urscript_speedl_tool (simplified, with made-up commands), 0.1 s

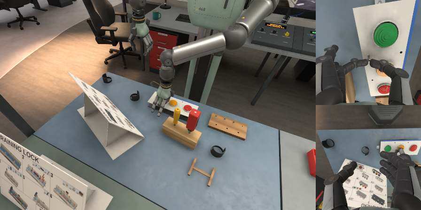R -83 442 820, 0 100 0, 92 0 -39, 56, tips 0 -38 145, 23 36 147, 0 36 147, -23 36 146. L 52 700 659, -1 100 1, 61 0 79, 3, tips 0 12 129, 23 -78 145, 0 -8 130, -23 -84 143. Base. Camera 759, 2 73 68, 100 -2 0

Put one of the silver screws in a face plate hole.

right: speedl(in_tool([0.000, 0.000, 0.000, 0.00, 0.00, 0.00]), a=5)
right: rq_move(142)
right: set_thumb([0.000, 0.000, 0.000])
right: set_index([0.000, 0.000, 0.000])
right: set_middle([0.000, 0.000, 0.000])
right: set_ring([0.000, 0.000, 0.000])
left: speedl(in_tool([0.003, -0.004, 0.013, 0.00, 0.00, 0.00]), a=5)
left: rq_move(255)
left: set_thumb([0.000, 0.000, 0.000])
left: set_index([0.000, 0.000, 0.000])
left: set_middle([0.000, 0.000, 0.000])
left: set_ring([0.000, 0.000, 0.000])
set_base([0.000, 0.000, 0.00])
